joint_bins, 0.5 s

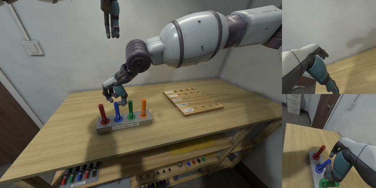R joints -14 131 58 126 86 -46 45, 646 -80 985, -1 0 -100, 81 58 0, 16, tips 24 32 133, 26 83 135, 9 54 90. L joints 148 6 -71 69 70 -100 58, 819 -144 1276, 0 0 -100, -100 0 0, 119, tips 22 14 152, 30 -130 154, 6 -130 154. Torso joints 290. Base. Camera 257 -37 1262, 78 -35 -52, -41 -91 0

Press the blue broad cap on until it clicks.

132 128 130 126 135 126 124 14 128 132 128 129 121 128 128 128 128 128 128 128 128 128 128 128 255 128 128 128 128 128 128 128 128 128 128 128 128 128
